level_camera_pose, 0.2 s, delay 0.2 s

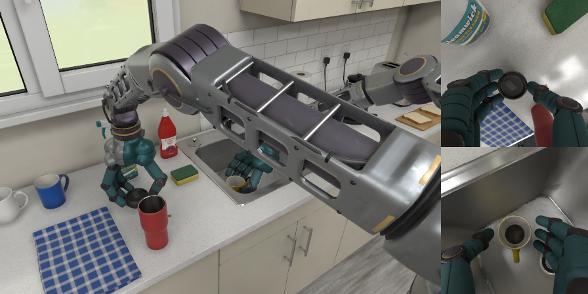R 79 855 1047, -57 82 -4, -5 1 100, 107, tips 0 -68 232, 37 66 235, 0 67 235, -37 66 234. L -273 697 802, -1 100 1, 99 1 -10, 74, tips 0 47 231, 37 -40 234, 0 -56 235, -37 -41 233. Camera 1672, 0 54 84, 100 -1 0
R520714512443582496495501600107t500500500i500500500m500500500r500500500 L432674451499600501599501490074t500500500i500500500m500500500r500500500

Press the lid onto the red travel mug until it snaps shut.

R526696512443582496495501600107t500499500i500500499r500501500 L432651450500600501599500490059t500477493i500507498m500526496r500509498
